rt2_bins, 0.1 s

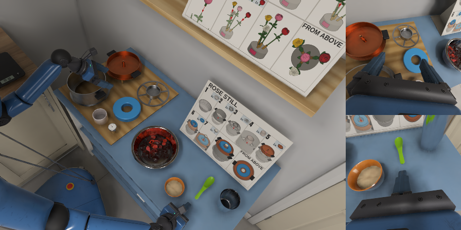R 600 -366 21, 77 24 -59, 35 -94 7, 0. L 488 273 188, 69 -7 -72, -10 -100 0, 94. Base. Camera 389 -522 1050, 28 47 -83, 90 -42 6

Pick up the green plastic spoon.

0 128 128 128 128 128 128 255 128 128 128 128 128 128 0 128 128 128
